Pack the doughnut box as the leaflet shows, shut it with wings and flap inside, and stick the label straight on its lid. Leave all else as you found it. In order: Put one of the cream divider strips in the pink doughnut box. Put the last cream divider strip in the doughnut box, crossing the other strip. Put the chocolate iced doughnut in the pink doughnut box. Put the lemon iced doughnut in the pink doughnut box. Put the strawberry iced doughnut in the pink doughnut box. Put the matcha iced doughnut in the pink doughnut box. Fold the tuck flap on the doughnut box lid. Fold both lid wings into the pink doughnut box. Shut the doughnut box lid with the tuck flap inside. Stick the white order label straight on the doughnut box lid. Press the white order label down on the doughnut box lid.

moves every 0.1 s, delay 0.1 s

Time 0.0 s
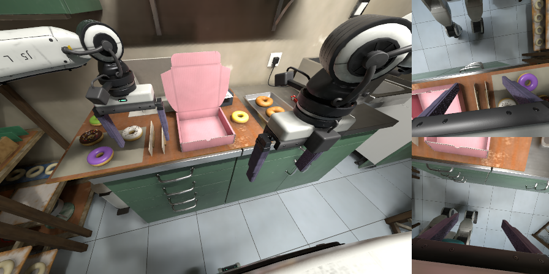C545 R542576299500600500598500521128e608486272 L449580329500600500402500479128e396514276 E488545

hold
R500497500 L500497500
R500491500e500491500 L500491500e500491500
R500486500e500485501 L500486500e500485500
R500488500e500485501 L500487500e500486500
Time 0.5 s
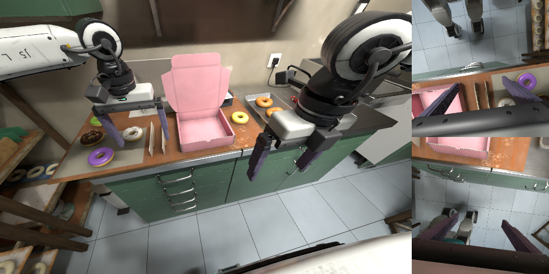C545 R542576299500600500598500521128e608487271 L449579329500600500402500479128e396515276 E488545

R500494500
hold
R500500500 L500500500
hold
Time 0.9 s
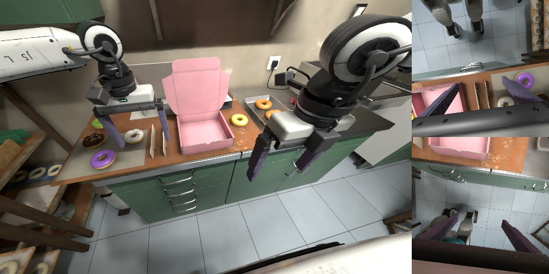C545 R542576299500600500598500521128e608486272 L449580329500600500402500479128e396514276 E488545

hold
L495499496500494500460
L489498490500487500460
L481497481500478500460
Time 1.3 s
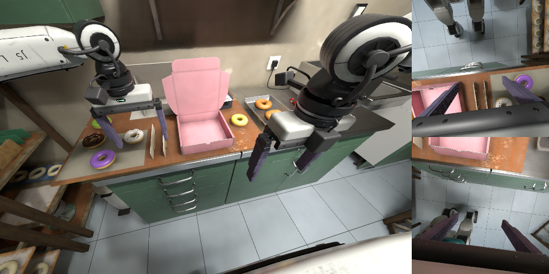C545 R542576299500600500598500521128e608486271 L447579328500600500404500473128e395514275 E488545

L475496473500469500500
L470496469500463500460
L468495467499461500460e471495465
L467495466499460499460e473496463
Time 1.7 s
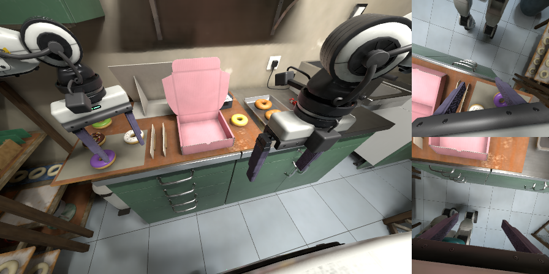C545 R542576299500600500598500521128e608486272 L438578318500600501423501437088e384513265 E488545

L467495466499459500460e474499461
L467496466499459500463e477503461
L468495466499460500500e479505459
L469495468499462500500e482507460
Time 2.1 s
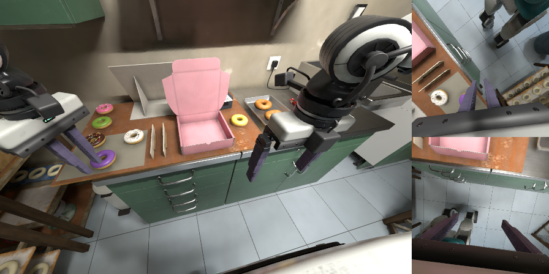C545 R542576299500600500598500521128e608486272 L422576302500600501481501402022e373513247 E488545

L472496471499466500500e486509464
L479497479499475500500
L487498488499484500500
L494499494499492501500
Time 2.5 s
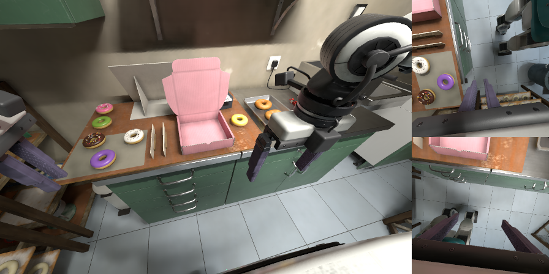C544 R542576299500600500598500521128e608486272 L411574291501600501526501403022e366517232 E488545

L498500497499497501500
L499500499
hold
hold
hold
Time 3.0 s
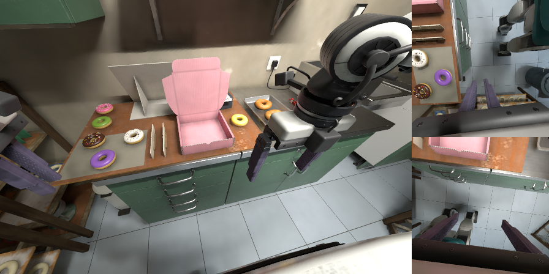C545 R542576299500600500598500521128e608486272 L410574289500600500531500405022e365517230 E488545

hold
R501499501500501500500
R503497503501502501500
R504496506501504502500
R506495508502505503500e510505491
R508493510502507504500e513506487
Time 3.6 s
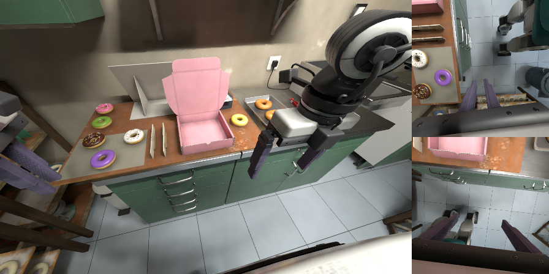C545 R543575300499600501598501519128e610487270 L410574289500600500530500405022e365517230 E488545

R509492511502508505500e515510486
R510491512502509506500e517513485
R511490513502509507500e519516484
R512491513502510508500e519520484
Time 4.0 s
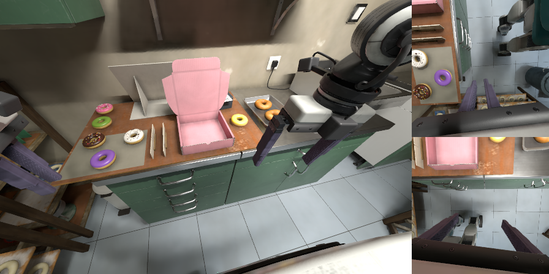C545 R547572305491599505599509506128e617492264 L410574289500600500530500405022e365517230 E488545

R511492512502510509500e519524484
R510492512501509510500e519528486
R508494511500509511500e518531489
R506496511500508512500e515534492
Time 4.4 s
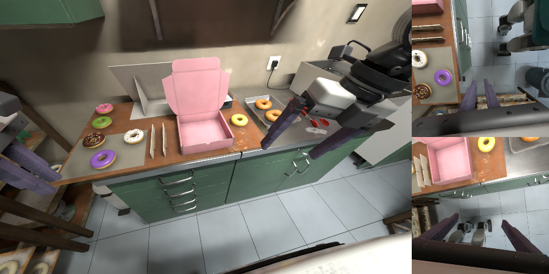C545 R552568310477597509597524492128e626503257 L410574289500600500530500405022e365517230 E488545

R502497510499506512500
R497498510499504513500
R492499509498503513500e507542507
R487500508497500512500e502538514
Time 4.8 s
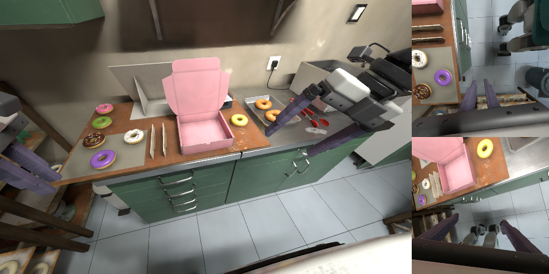C545 R552566315459591511589542483128e632520256 L410574289500600500530500405022e365517230 E488545

R482501507497498511500e498538518
R477500506497496510500e494537523 Le500501500
R473498505498494509500e490532528
R466497505498491508500e484529537
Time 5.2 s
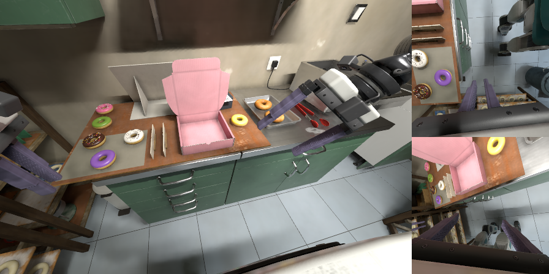C545 R545567318444583506581556482128e632536263 L410574289500600500530500405022e365517230 E488545

R464497503498489506500e481522538
R464495500499489504500e479513536
R464495497500488501500e477506537
R464495497501488499500e476501536
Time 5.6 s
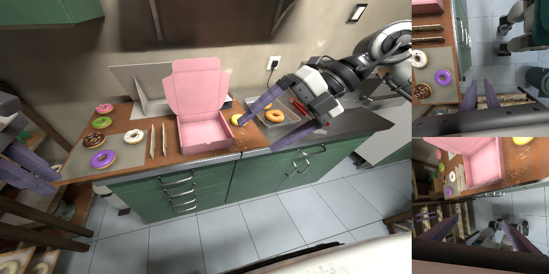C545 R530565319437577494577563492128e624547279 L410574289500600500530500405022e365517230 E488545

R466495496502488498500e472497535
R469495494502488496500e472490532
R472496493503489494500e473484529
R474496494504490494500e474483525
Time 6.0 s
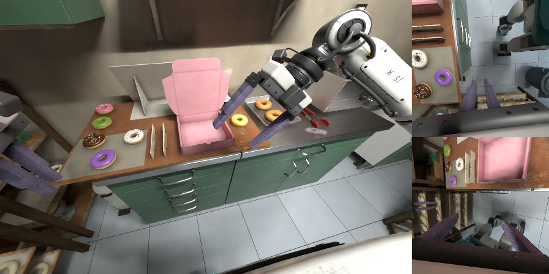C545 R515563317442580484580560509128e611545295 L410574289500600500530500405022e365517230 E488545

R478497494505491493500e476483521
R482498495505492493500e476480518
R485498496505493493500e478480514
R488498497505494493500e481480511
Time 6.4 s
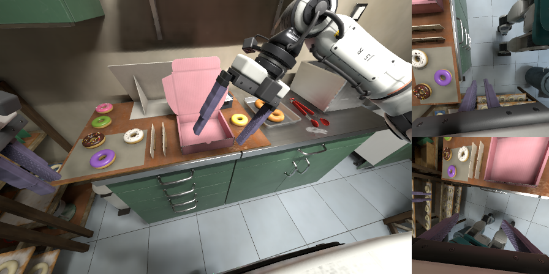C545 R506561315452586482583551522128e600536305 L410573289500600500530500405022e365517230 E488545

R490499497504495493500e483483509
R492499498504496494500e484484507
R494499499503497495500e490486504
R497500499503498497500
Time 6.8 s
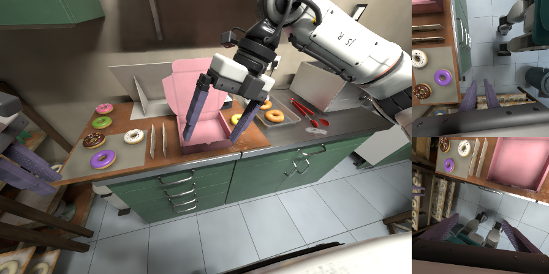C545 R501561314465592485586538534128e592529309 L410574289500600500530500405022e365517230 E488545

R498500499502499498500
hold
hold
hold
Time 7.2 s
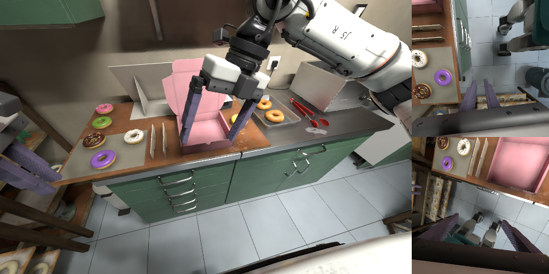C545 R500561314468594487587534536128e589526310 L410574289500600500530500405022e365517230 E488545

B500500497
B501500486
B501500470
R501500501 L501500501 B502500455
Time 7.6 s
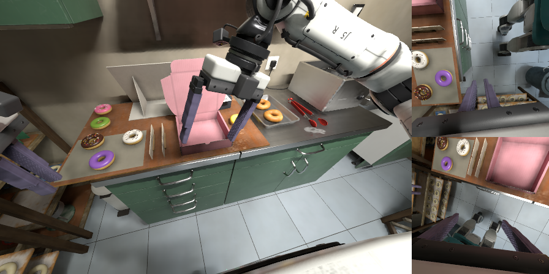C544 R500561314468594487587534536128e590526310 L410574289500600500530500405022e366518230 E488545

B503500443
L501500501 B503500435
R501500500 B503500432
B503500433
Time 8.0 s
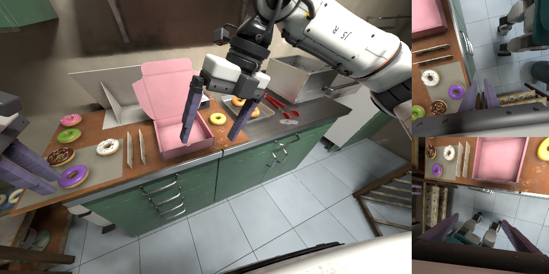C545 R500561314468594487587534536128e590526310 L410574290500600500530500405022e366517230 E488545

B503500438
B502499448
R499500500 B501499461
B501500476
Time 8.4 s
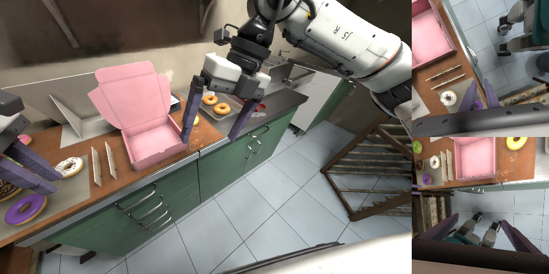C545 R500561314468594487587535536128e590526310 L410574290500600500530500405022e366517230 E488545

L499500499 B502501491
R498500500 L498500499 B510500500
B524500501
B539500500
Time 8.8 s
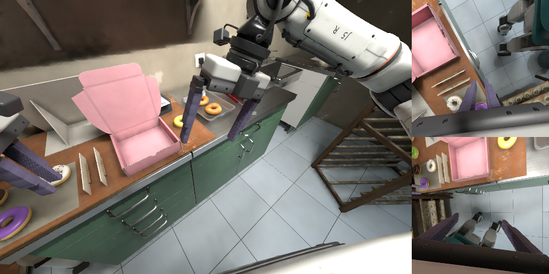C544 R500561314468594487586535536128e589526311 L410574290500600500530500405022e365517231 E488545

B550500499
B557500499
B558500499
B555500499
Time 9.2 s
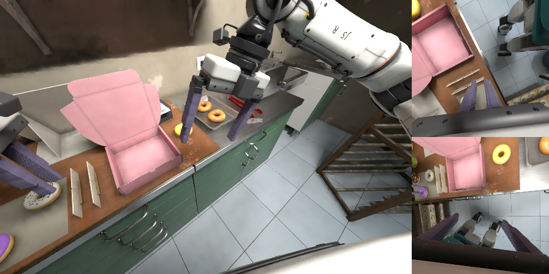C545 R500561314468594487587534536128e589526313 L410574289500600500530500405022e365517233 E488545

B548500499
B537500499
B523500500
B508500502
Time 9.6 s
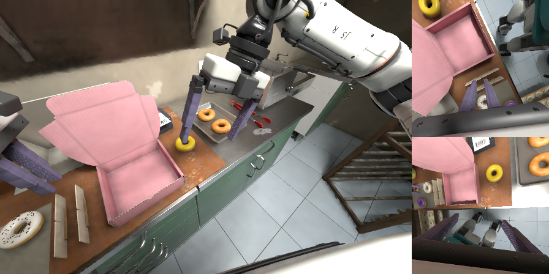C545 R500561314468594486587534536128e590526310 L410574289500600499530500405022e366517229 E488545

B501500512
B500500529
R498500500 B503500545
L498501500 B505500555
